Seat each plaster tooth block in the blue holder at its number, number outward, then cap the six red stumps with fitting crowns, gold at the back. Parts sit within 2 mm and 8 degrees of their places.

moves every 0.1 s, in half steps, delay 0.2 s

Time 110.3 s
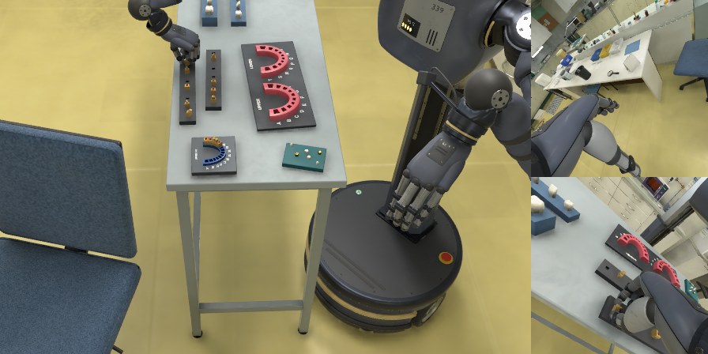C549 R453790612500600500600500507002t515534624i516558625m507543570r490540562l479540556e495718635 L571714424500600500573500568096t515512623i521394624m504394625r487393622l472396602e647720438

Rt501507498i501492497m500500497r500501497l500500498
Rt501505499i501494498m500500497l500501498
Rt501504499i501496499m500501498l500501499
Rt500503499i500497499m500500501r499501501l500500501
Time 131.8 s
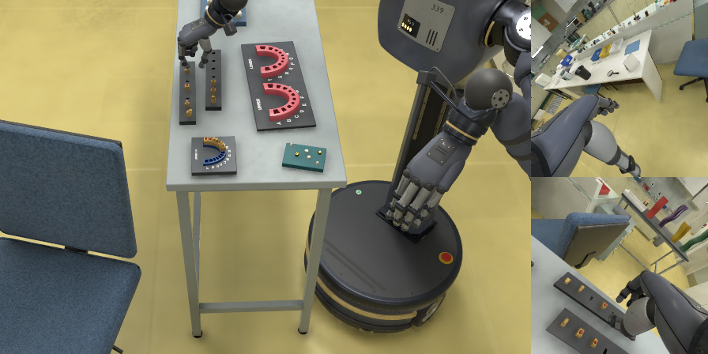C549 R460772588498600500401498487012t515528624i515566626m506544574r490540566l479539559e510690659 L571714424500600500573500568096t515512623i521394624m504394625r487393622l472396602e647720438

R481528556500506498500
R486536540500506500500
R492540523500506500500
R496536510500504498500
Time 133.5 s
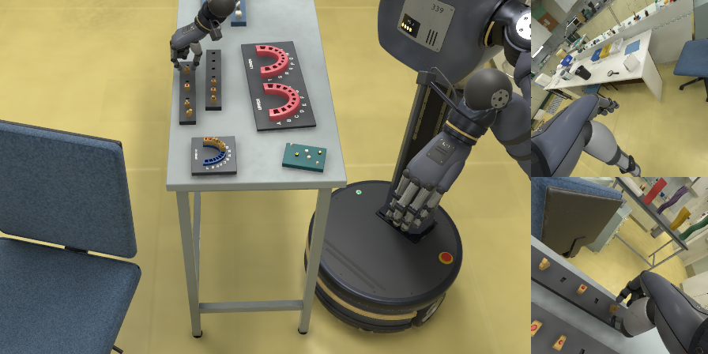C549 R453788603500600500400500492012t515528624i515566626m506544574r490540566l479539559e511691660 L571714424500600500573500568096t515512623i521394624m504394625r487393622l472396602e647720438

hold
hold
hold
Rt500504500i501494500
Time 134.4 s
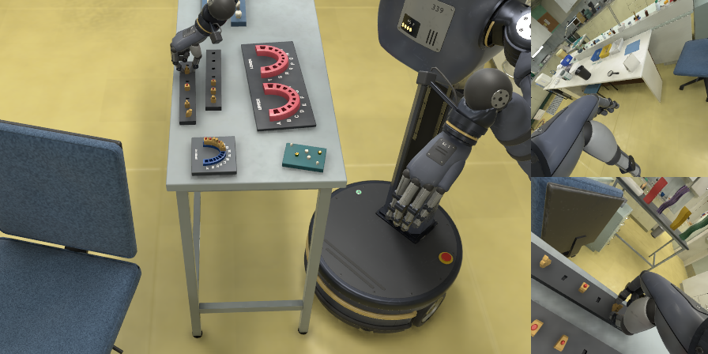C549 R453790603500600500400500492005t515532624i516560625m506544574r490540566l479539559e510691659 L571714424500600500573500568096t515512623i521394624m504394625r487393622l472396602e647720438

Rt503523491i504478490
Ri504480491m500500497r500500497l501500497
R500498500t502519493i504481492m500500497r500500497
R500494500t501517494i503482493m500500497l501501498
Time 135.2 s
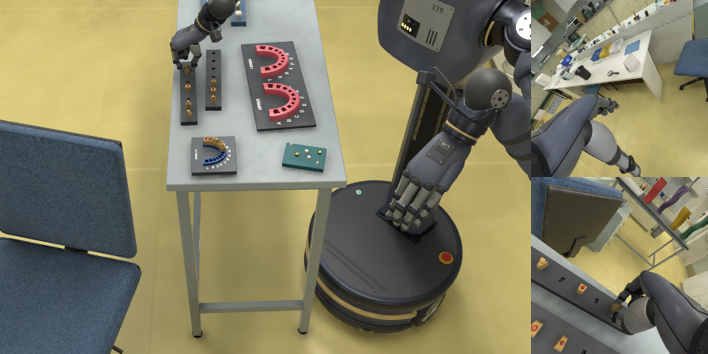C549 R453788603500600500400500492002t515534624i516557625m506544568r490540560l479540555e510691660 L571714424500600500573500568096t515512623i521394624m504394625r487393622l472396602e647720438

Rt502509497i502490496m500500497l500501498
Rt501508498i502491497m500500497r500501498
Rm500501498l500501499
R500494500t501507498i501493498r499501499
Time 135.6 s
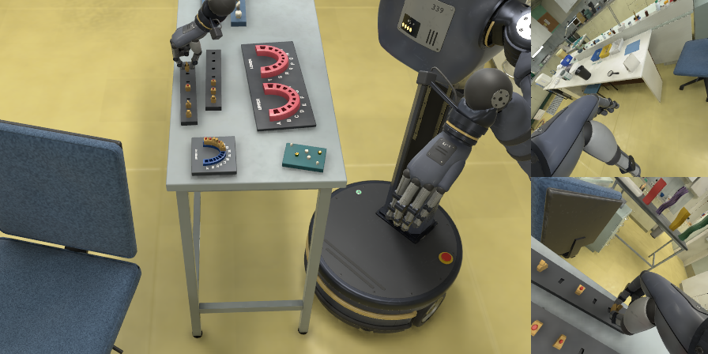C549 R453787603500600500400500492002t515533624i516557625m506544564r490541557l478541552e511689660 L571714424500600500573500568096t515512623i521394624m504394625r487393622l472396602e647720438

R500484500t500506498i500495498r499501500
R500476498t500505499m500499501
R501472496t500504499i500496499m500499502r500500501l501500501
R504470490t501503499m500499503r500500502l501499502
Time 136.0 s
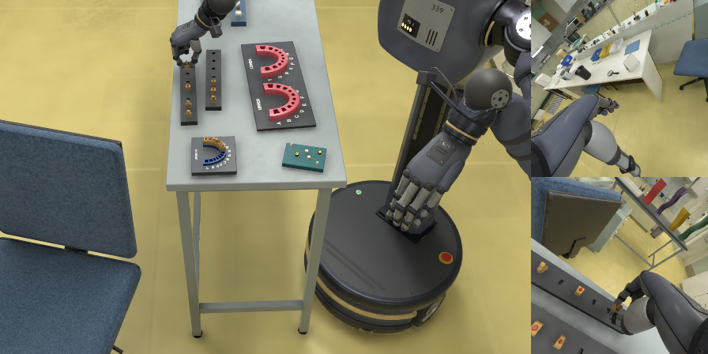C549 R453784603500600500400500492003t515533624i516558625m506545563r490542556l478541551e512688660 L571714424500600500573500568096t515512623i521394624m504394625r487393622l472396602e647720438

R506468485
R507468479i501496499m500500502r500500502l500499502
R511472471t500503500i500497499m500500502
R514476464m500500502r500499502
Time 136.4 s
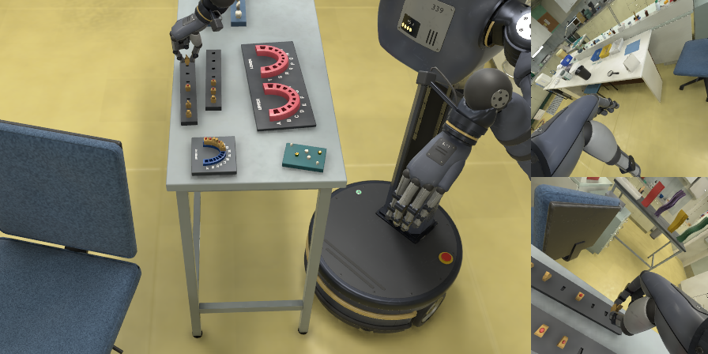C549 R454778600500600500400500492004t515532624i516558625m506544566r490542558l479540553e513686661 L571714424500600500573500568096t515512623i521394624m504394625r487393622l472396602e647720438

R517480456l501500501
R516482450500494500500t500503499m500500501
R519488444500484500500
R522494439498470500500m500500501
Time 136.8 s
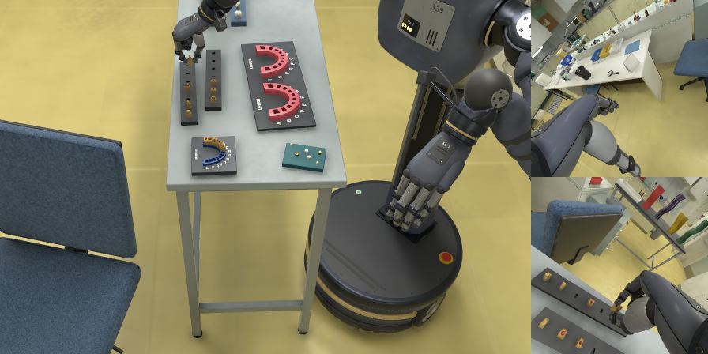C549 R458772591500600500400500491004t515532624i516558625m507544568r490541561l479540555e511689660 L571714424500600500573500568096t515512623i521394624m504394625r487393622l472396602e647720438

R524498437498454500500
R524498437500442500500
R524500435500438502500
R522500435498438502500
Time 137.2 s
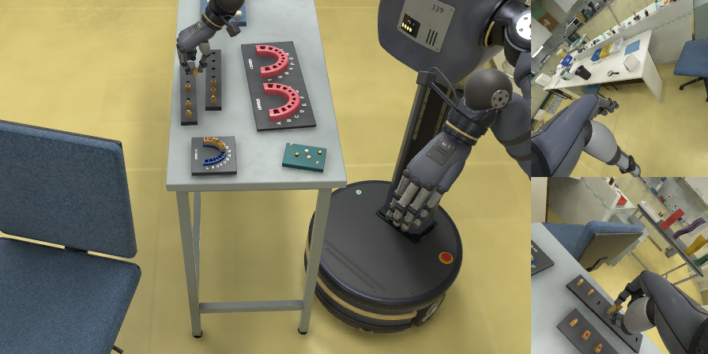C549 R462772579500600500406500465004t515532624i516558625m507544569r490541561l479540555e509692659 L571714424500600500573500568096t515512623i521394624m504394625r487393622l472396602e647720438

R522500437498440500500
R522500437498440500500
R522500435498438502500
R522500437498438502500
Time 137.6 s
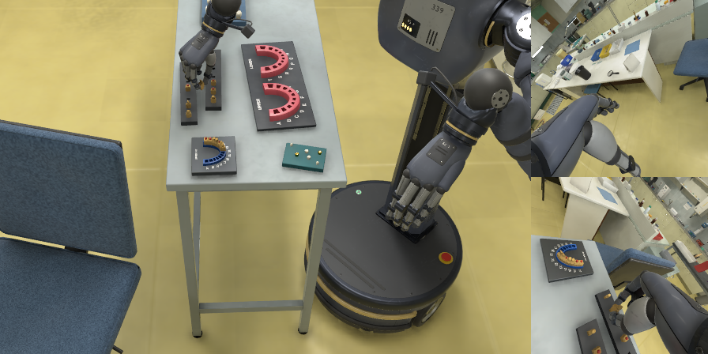C549 R467772565500600499431499427004t515532624i516558625m507544569r490541561l479540555e507697656 L571714424500600500573500568096t515512623i521394624m504394625r487393622l472396602e647720438

R522498439498438500500
R521500441500438500500
R519500442500438502500e473544451
R519500444498438502500
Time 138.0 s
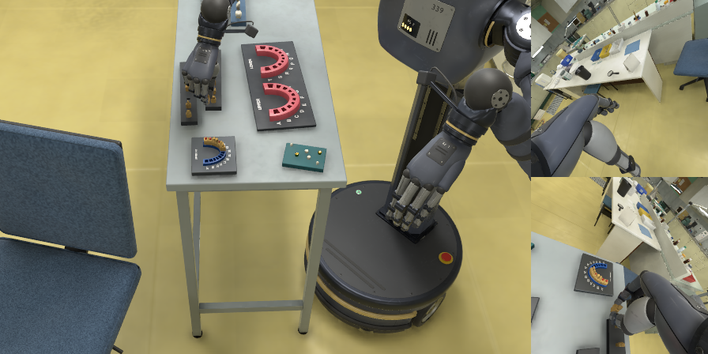C549 R472771551500600498471498404004t515532624i516558625m507544569r490541561l479540555e503707651 L571714424500600500573500568096t515512623i521394624m504394625r487393622l472396602e647720438

R518498448498438500500
R518500452498438500500
R517500454498438500500
R515502456498438500500
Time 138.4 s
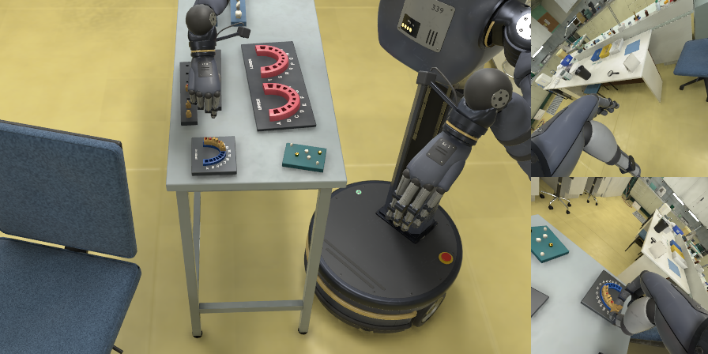C549 R476771539501600497517497401004t515532624i516558625m507544569r490541561l479540555e497717639 L571714424500600500573500568096t515512623i521394624m504394625r487393622l472396602e647720438

R515504458500438500500
R514508462500438500500
R511510465500438500500
R509514471500438500500
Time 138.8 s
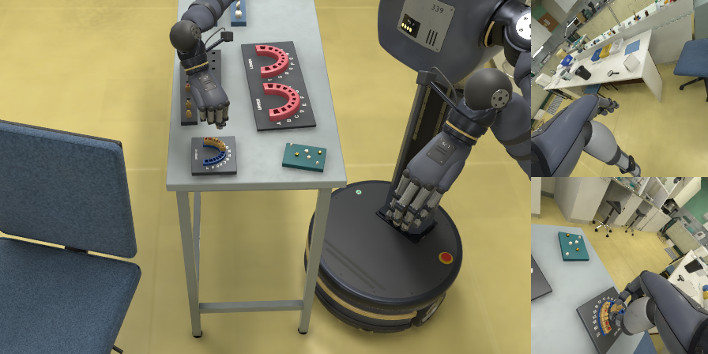C549 R479772530502600497559496419004t515532624i516558625m507544569r490541561l479540555e493725623 L571714424500600500573500568096t515512623i521394624m504394625r487393622l472396602e647720438

R508518477500438500500
R507520483500440500500e494498422
R504520488500440500500
R501522494500450498500
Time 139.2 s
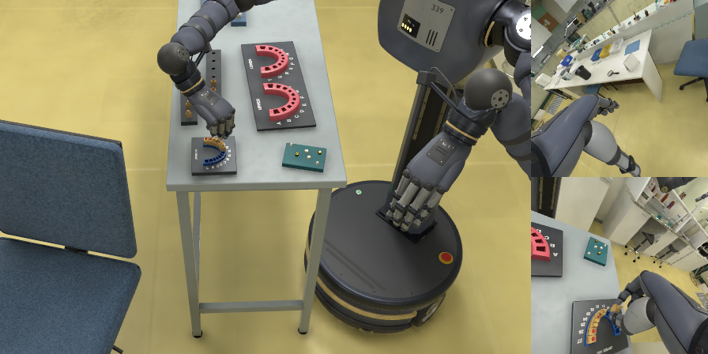C549 R481776524504600498591496460004t515532624i516558625m507544569r490541561l479540555e490728600 L571714424500600500573500568096t515512623i521394624m504394625r487393622l472396602e647720438

R500524498500466498500
R500520500500484500500
R500510500500494502500
hold
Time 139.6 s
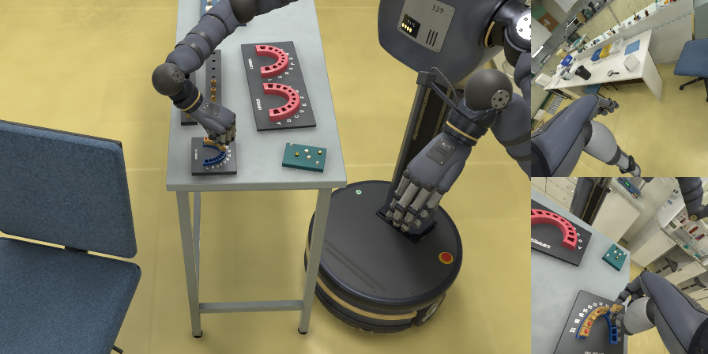C549 R482781523506600499599494485004t515532624i516558625m507544569r490541561l479540555e491728591 L571714424500600500573500568096t515512623i521394624m504394625r487393622l472396602e647720438

hold
hold
R502506500499504504500
R504512501501506506500
R504514503
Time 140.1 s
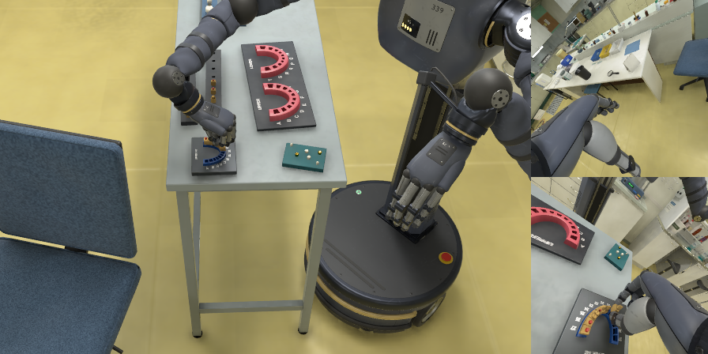C549 R482781523505600499599495486004t515532624i516558625m507544569r490541561l479540555e491728590 L571714424500600500573500568096t515512623i521394624m504394625r487393622l472396602e647720438

R502514502
R500512502
R500508500
hold
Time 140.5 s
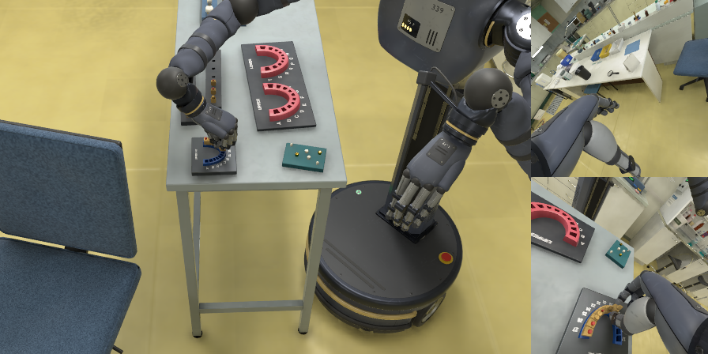C549 R482785523502600500599498484004t515532624i516558625m507544569r490541561l479540555e492730592 L571714424500600500573500568096t515512623i521394624m504394625r487393622l472396602e647720438

hold
hold
R502500500
R502502502
hold
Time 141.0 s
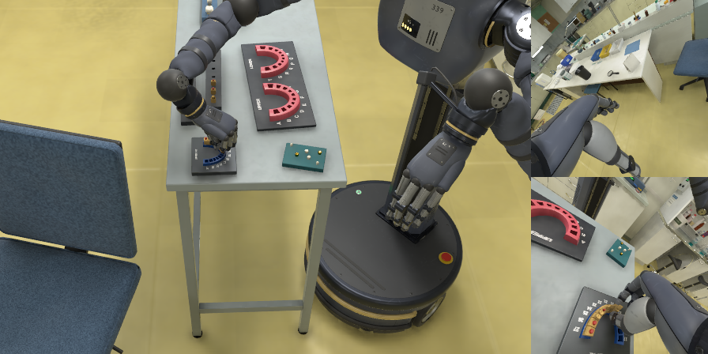C549 R482785523502600500599498484004t515532624i516558625m507544569r490541561l479540555e492730592 L571714424500600500573500568096t515512623i521394624m504394625r487393622l472396602e647720438

R500504500
R500504500
R500504500
hold
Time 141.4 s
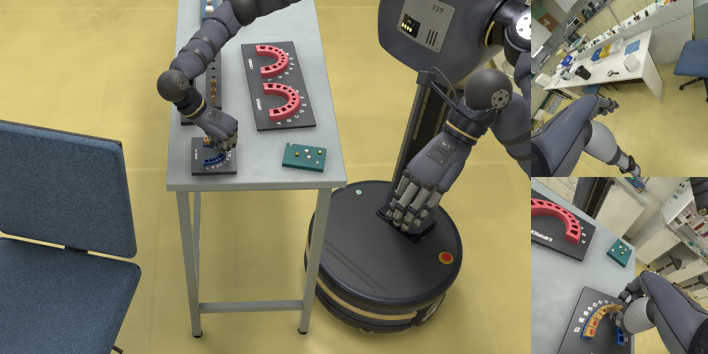C549 R482786523502600500599498484004t515532624i516558625m507544569r490541561l479540555e492730592 L571714424500600500573500568096t515512623i521394624m504394625r487393622l472396602e647720438

hold
hold
R502502500
hold
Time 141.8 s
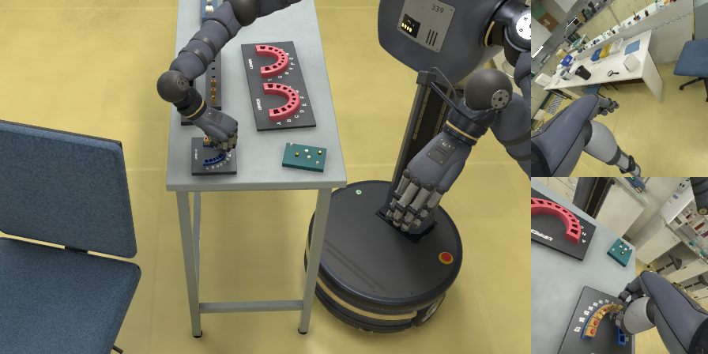C549 R482786523502600500599498484004t515532624i516558625m507544569r490541561l479540555e492730592 L571714424500600500573500568096t515512623i521394624m504394625r487393622l472396602e647720438

R500502500
hold
hold
hold
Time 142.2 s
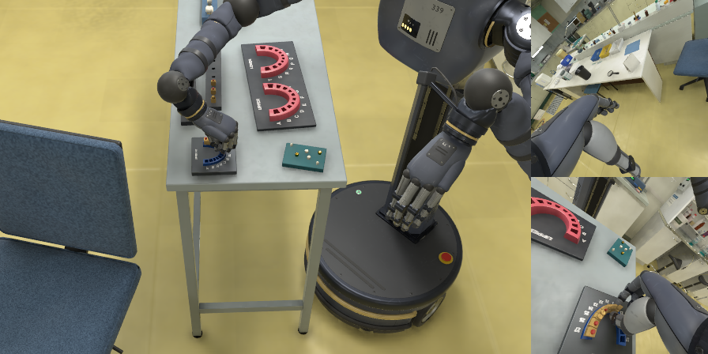C549 R482787523502600500599498484004t515532624i516558625m507544569r490541561l479540555e492731592 L571714424500600500573500568096t515512623i521394624m504394625r487393622l472396602e647720438

R500502500
R500504500
R502504500
R502504500
hold
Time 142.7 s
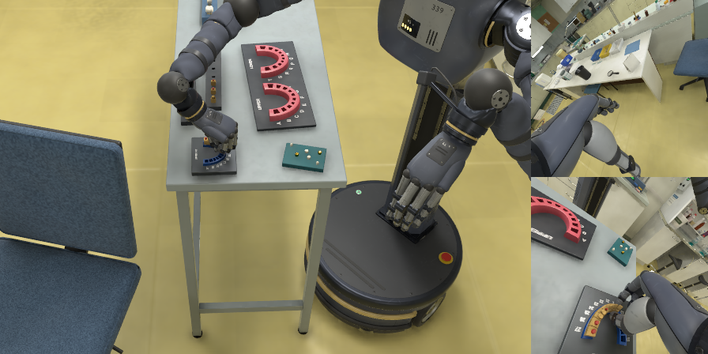C549 R482787523502600500599498484004t515532624i516558625m507544569r490541561l479540555e492731591 L571714424500600500573500568096t515512623i521394624m504394625r487393622l472396602e647720438

hold
R500500500
hold
Rt499502499i500498499
Rt500501500i500499500
Rt500499500i500501500
Rt501498500i500502500
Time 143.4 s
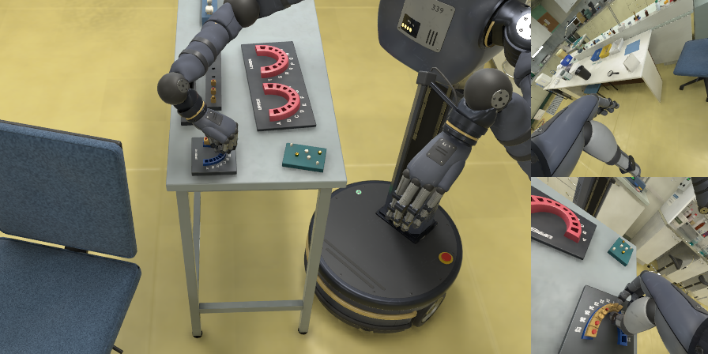C549 R482788523502600500599498484004t515532624i516558625m507544569r490541561l479540555e492731591 L571714424500600500573500568096t515512623i521394624m504394625r487393622l472396602e647720438

Rt500496500i499504500
Rt500496500i499504500
Rt500498500i499505500m500500502r500500502l500500502
Rl500499502
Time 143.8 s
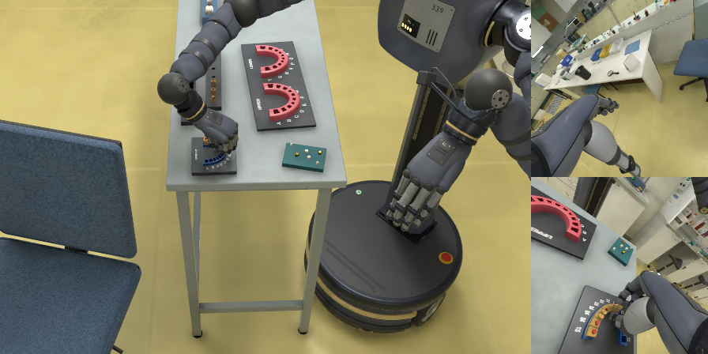C549 R482788523502600500599498484007t515530624i516560625m507544569r490541561l479540555e492731591 L571714424500600500573500568096t515512623i521394624m504394625r487393622l472396602e647720438

Ri500503500m500500502r500500502l500499503
Rm500500502r500500502
Rm500500502r500500502l500500502
Rr500500502
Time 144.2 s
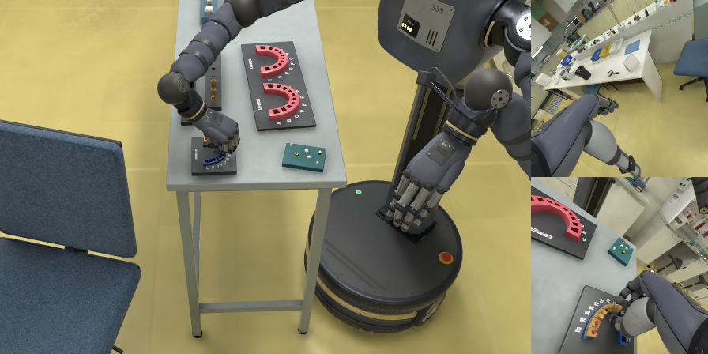C549 R482788523502600500599498484012t515528624i515565625m507544571r490541563l478539558e492731591 L571714424500600500573500568096t515512623i521394624m504394625r487393622l472396602e647720438

Rm500500502
R500498500r500499501l501500501
R500486500r500499501
R500472502
R497456506500498500500
R494448511500496500500
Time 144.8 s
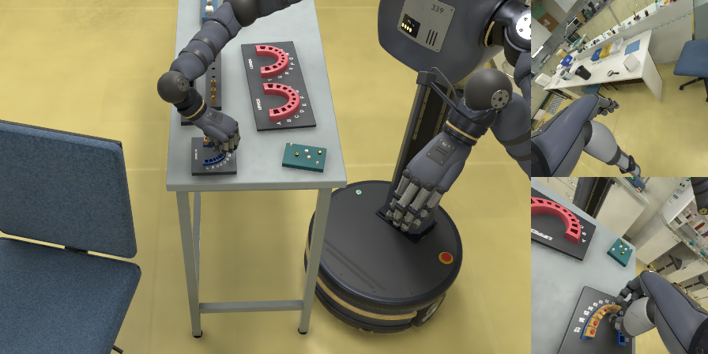C549 R482786523502600500599498484012t515528624i515566625m507544574r490540566l479539560e492731591 L571714424500600500573500568096t515512623i521394624m504394625r487393622l472396602e647720438

R481446529500494502500
R468452550500492500500e487470532
R455468572500492500500e489474543
R446482587500492500500e492478549
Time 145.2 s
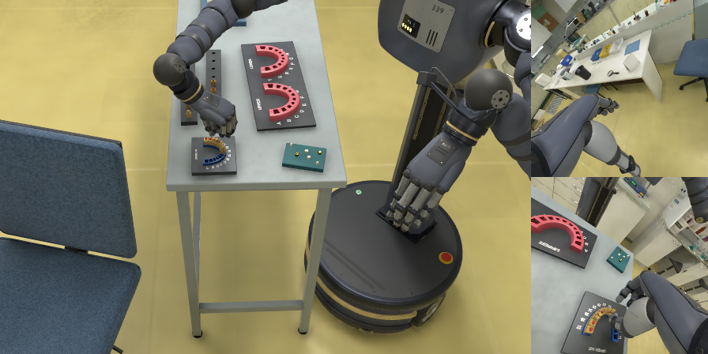C549 R479775528501600500599499487012t515528624i515566625m507544574r490540566l479539560e490727595 L571714424500600500573500568096t515512623i521394624m504394625r487393622l472396602e647720438

R446494591502492500500e497482548
R446498587502492500500e498482540
R451504580502492500500
R456508572500492500500e498484526
